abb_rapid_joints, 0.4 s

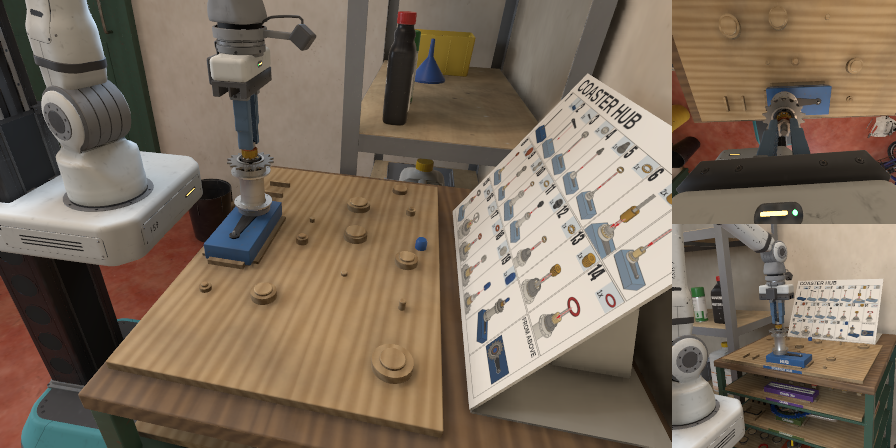R joints 17 -2 123 0 59 162, 405 -106 1024, 0 0 -100, 1 -100 0, 16. Torso joints 431. Camera 618 -668 1241, -11 84 -52, 99 16 4
MoveAbsJ [17.1,-2.2,122.8,0.0,59.3,162.4], vmax, fine, tool0;
g_MoveTo 16.2;
Set_torso [431.5];

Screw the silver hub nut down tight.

MoveAbsJ [17.1,-2.2,122.8,0.0,59.3,163.3], vmax, fine, tool0;
g_MoveTo 26.2;
